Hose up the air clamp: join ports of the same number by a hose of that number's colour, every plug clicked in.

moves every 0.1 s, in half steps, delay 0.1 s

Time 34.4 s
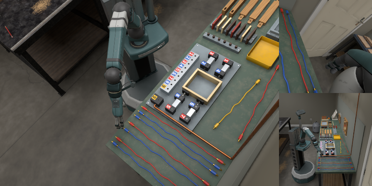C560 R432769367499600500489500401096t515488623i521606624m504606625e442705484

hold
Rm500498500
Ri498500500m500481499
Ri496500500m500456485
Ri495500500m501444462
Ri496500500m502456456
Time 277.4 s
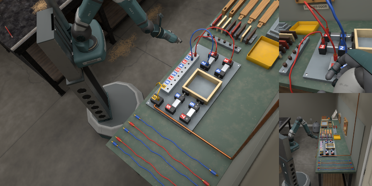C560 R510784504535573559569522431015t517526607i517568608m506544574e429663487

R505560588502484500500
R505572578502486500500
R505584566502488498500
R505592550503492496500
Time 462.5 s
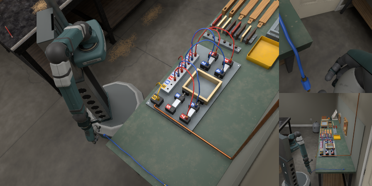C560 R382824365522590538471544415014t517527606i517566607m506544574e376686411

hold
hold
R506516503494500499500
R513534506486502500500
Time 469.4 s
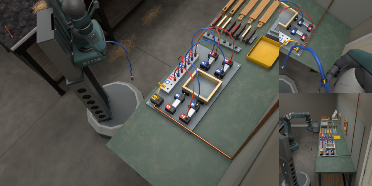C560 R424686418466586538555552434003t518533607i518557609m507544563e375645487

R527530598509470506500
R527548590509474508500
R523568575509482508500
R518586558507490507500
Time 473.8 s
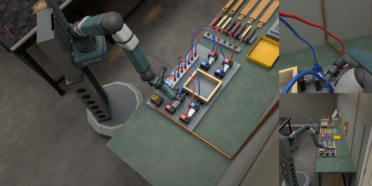C560 R511797406573567514522496403000t514535605i519556608m507545562e437684444

hold
Rt508519489
hold
hold
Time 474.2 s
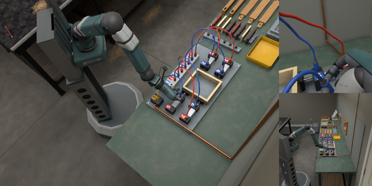C560 R511797406573567514522496403001t515535606i519556608m507545562e437684444

hold
hold
hold
hold
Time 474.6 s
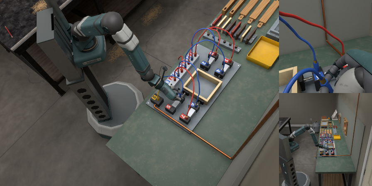C560 R511797406573567514522496403001t517535606i519556608m507545562e437684444

hold
hold
hold
hold
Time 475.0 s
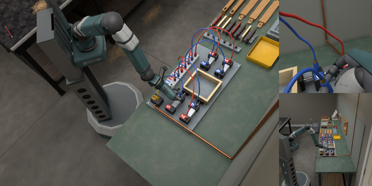C560 R511797406573567514522496403001t517534606i519556608m507545562e437684444

hold
hold
hold
hold
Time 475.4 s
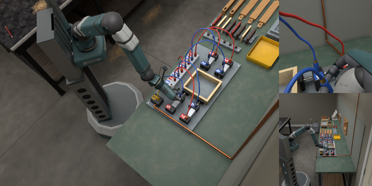C560 R511797406573567514522496403001t517534606i519556608m507545562e437684444

hold
hold
hold
hold
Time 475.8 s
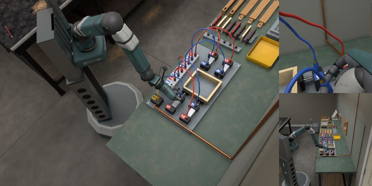C560 R511797406573567514522496403001t517534606i519556608m507545562e437684444

hold
hold
hold
hold
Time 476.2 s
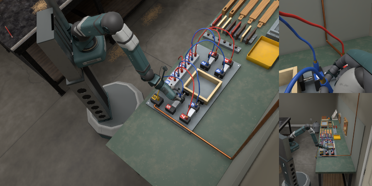C560 R511797406573567514522496403001t517534606i519556608m507545562e437684444

Rt506520490
hold
hold
hold
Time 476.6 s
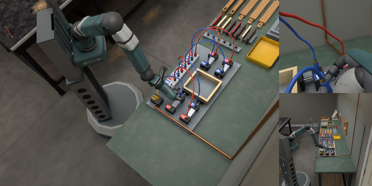C560 R511797406573567514522496403002t518534606i519556608m507545562e437684444

hold
hold
hold
hold
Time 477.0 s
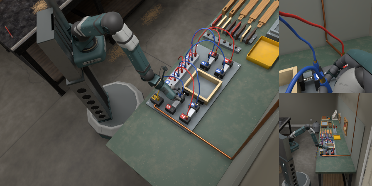C560 R511797406573567514522496403002t519534606i519556608m507545562e437684444

hold
hold
hold
hold
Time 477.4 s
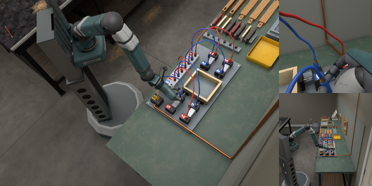C560 R511797406573567514522496403002t519534606i519556608m507545562e437684444

R502502500504504491500
R504504501506508479500
R504506503506508477500
R504504503506508479500
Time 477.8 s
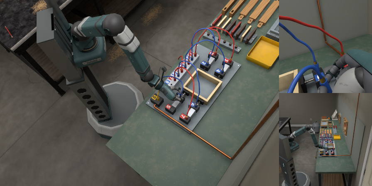C560 R512798406581558512517497402002t519534606i519556608m507545562e439688443

R502504502502504486500
R500506500
R500510500
R502510500
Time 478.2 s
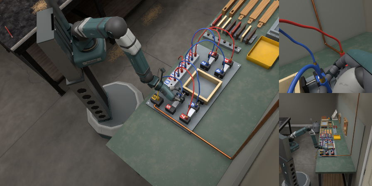C560 R512798406584553511515497401002t519534606i519556608m507545562e440690443

R502508500500500498500
R502504502
hold
hold
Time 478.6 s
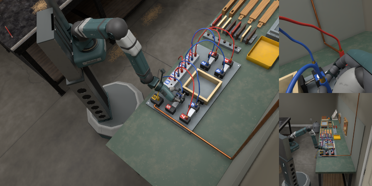C560 R512800406584553511515497401002t519534606i519556608m507545562e440691442

hold
hold
hold
hold
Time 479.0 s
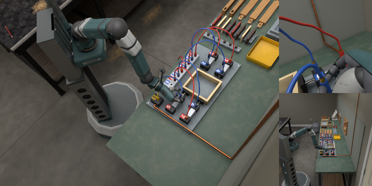C560 R512800406584553511515497401002t519534606i519556608m507545562e440691442

hold
hold
hold
hold
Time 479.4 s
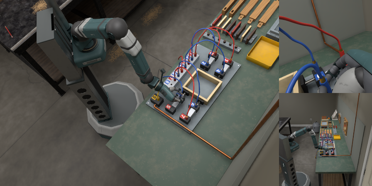C560 R512800406584553511515497401002t519534606i519556608m507545562e440691442

Rt503520489i505480483
hold
hold
hold
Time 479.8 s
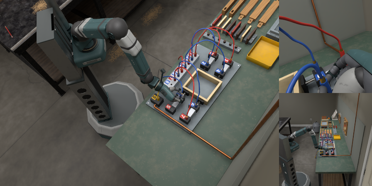C560 R512800406584553511515497401002t519534606i519556608m507545562e440691442

hold
hold
hold
hold
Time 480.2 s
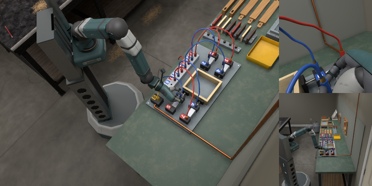C560 R512800406584553511515497401002t519534606i519556608m507545562e441691442

hold
hold
hold
R500506502
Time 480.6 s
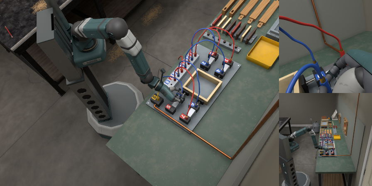C560 R512800406584553511515497401002t519534606i519556608m507545562e441691442

R499512504500500498500
R497516504
R495520503
Rt502520490
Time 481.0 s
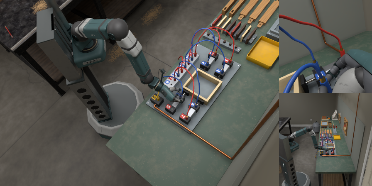C560 R512801406585552511515496401002t519534606i519556608m507545562e441693442

hold
hold
R497512506
hold
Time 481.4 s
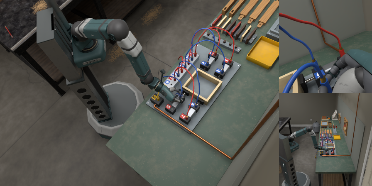C560 R512801406585552511515496401002t519534606i519556608m507545562e441693442

R497512506
hold
hold
hold
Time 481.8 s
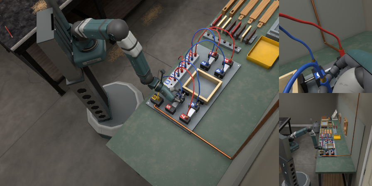C560 R512801406585552511515496401002t519534606i519556608m507545562e441693442

hold
hold
hold
hold
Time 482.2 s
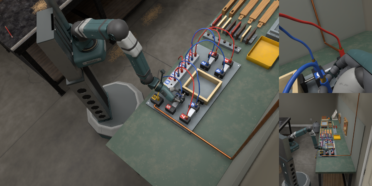C560 R512801406585552511515496401002t519534606i519556608m507545562e441693442

R501506504t502518492i505481485
R504500503t501508497i502490494
R501488504501498506500t500499500i500500501
R499478504502496513500t501497500i500502500
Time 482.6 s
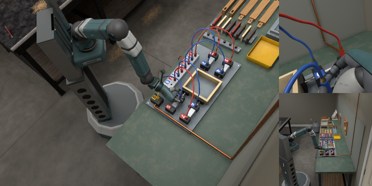C560 R512801406584553512516497401002t518534606i518556608m507545562e441693442

R497474504502496514500t501495500i500504499
R495478503502498513500t500494501i499507498m500499504
R498488502t499496500i499507499m500499506
Rt499501500i499504500
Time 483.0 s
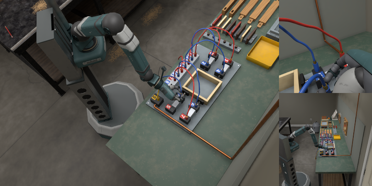C560 R511797407578560514518500402011t519528607i518562607m507544564e438685444

R500500502500500502500m500500506
R500500502m500500506
R500500500500500500500m500500505
Rm500500503
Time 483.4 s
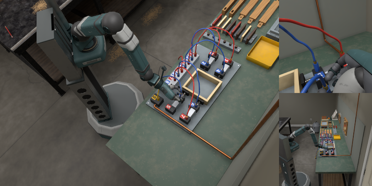C560 R511796407578561514518500402010t518530606i518565608m507544572e437684444

hold
Rm500500501
hold
hold
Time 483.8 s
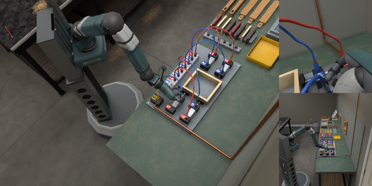C560 R511796407578561514518500402009t518530606i518565608m507544574e437684444

hold
hold
hold
hold
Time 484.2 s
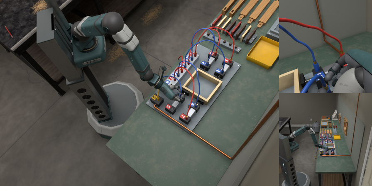C560 R511796407578561514518500402009t518530606i518565608m507544574e437684444

hold
hold
hold
hold
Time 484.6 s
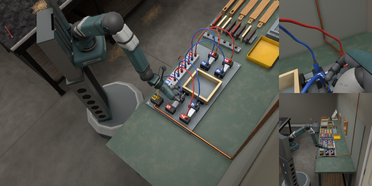C560 R511796407578561514518500402009t518530606i518565608m507544574e437684444

hold
hold
hold
hold
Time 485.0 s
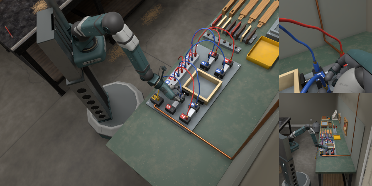C560 R511796407578561514518500402009t518530606i518565608m507544574e437684444

Rt500504500i501495500
R500502500500500502500t500505500
Ri501495500
R500500502i501495500
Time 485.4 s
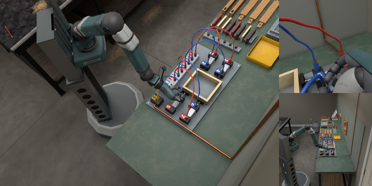C560 R511797407577562514518500402003t518534607i518560608m507544574e437684444

R500500502500500500500t499497500i500495500
R502500500t500496500i500495500
Ri500495500
Ri500495500
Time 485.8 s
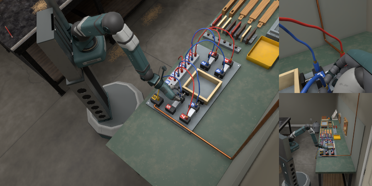C560 R511797407577562514518500402004t518531607i519555608m507544574e437684444

R500504500t500506497i501495497m500500499
R500510498t501513494i502491493m500500497
R500520500t502518492i503487491
R500528502t502517492i503486491m500500497
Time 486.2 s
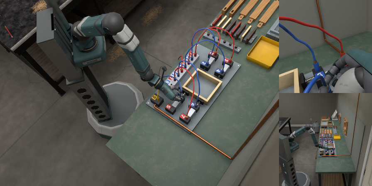C560 R512798407578561514518500402000t518535604i520553607m507544572e438686444

R499534504m500500497
R497540506m500500497
R497534504502500502500m500500497
R495530507m500500497
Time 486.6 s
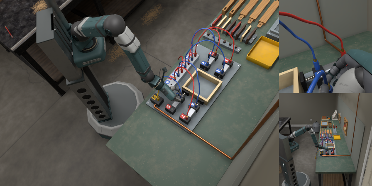C560 R512799406578561514518498402000t519536603i519553605m507544568e439688443

hold
Rm500500497
hold
hold
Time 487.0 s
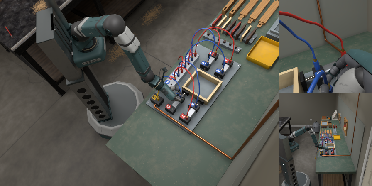C560 R512799406578561514519498402000t519536603i519553605m507544565e439688443

R498516502502500502500t501513495m500500498
R498504498500500500500t500508498i501493497m500500501
R483494495500504498500t499498502i499505500m500498504
R462484495502506500500t499491503i498513502m500500506
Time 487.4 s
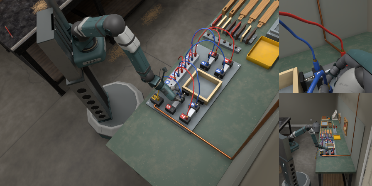C560 R511799406578561513518498402000t518535605i519555607m507543565e438686443

R440466504503506505500t499490502i498514500m500500505
R432448514507506507500m500500503
R429440524510506512500t500497500i500504500m499500505
R427436532513504517500
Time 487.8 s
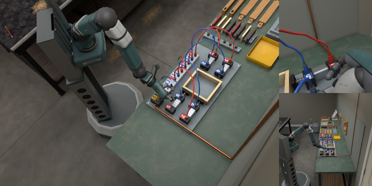C560 R499791408576564512514503401015t517526607i517568607m507543570e431677445

R428436538513502519500
R430442542515502521500
R435458545518502524500
R445472547521500528500
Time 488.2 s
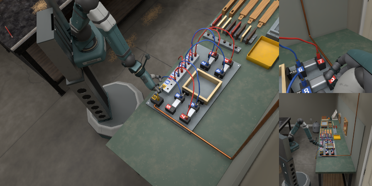C560 R483778416567572518510515402014t518526607i518568608m506543574e415659455

R454488551523496530500
R460500556521494530500
R463512560521492530500
R468522563521490530500
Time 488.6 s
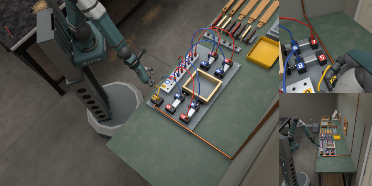C560 R470777430547582534507534406014t518526607i518568608m506543574e403651466

R471534572519488530500
R472546580517486527500
R471554582516484525500
R474560579512484522500
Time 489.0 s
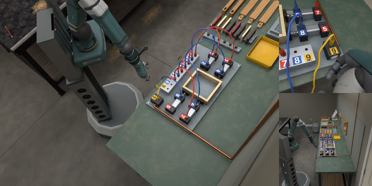C560 R463787447526584548508548413014t518526607i518568608m506543574e407652467

R477568573509484520500
R478576565506484513500
R480586553503486507500
R485594540500490498500
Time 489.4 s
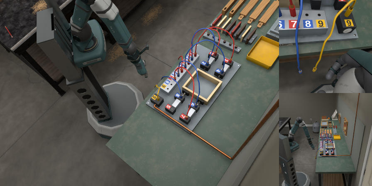C560 R457803461511583555513553416014t518526607i518568608m506543574e422660465

R489598527497494491500
R491602517496496487500
R494602509493498481500
R495598505490500474500
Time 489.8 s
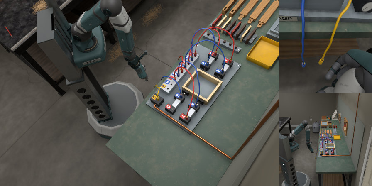C560 R456823465515584553519550416014t518526607i518568608m506543574e437674462

R493590503489500468500
R494580501488500465500
R494570501488500463500
R494562501488502463500
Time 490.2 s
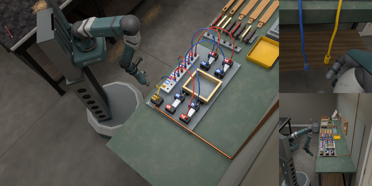C560 R455842466534582546530537412014t518526607i518568608m506543574e453703457

R494560501488502463500
R496562499488500465500
R496566499487500467500
R494568501489500470500
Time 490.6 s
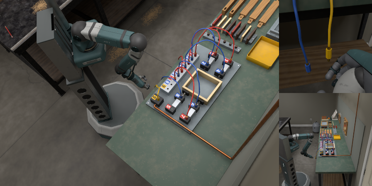C560 R455856466554575539538520410014t518526607i518568608m506543574e457734455

R496558501494500479500
R498544500496502489500
R498524498499500496500
hold
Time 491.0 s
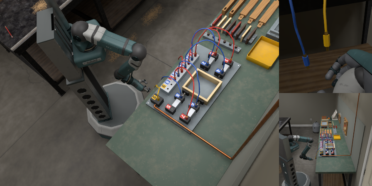C560 R454867466564568536540511409014t518526607i518568608m506543574e454757457

R500500500500500500500
hold
R503500496
R516500489500502500500
R534502480502504498500
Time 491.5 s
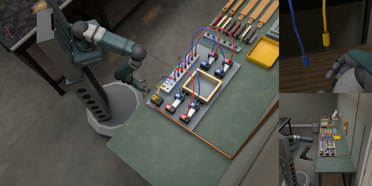C560 R456867465564568535539510409014t518526607i518568608m506543574e454756456

R552504471502506498500
R561502464
R560502468500502500500
R557502478
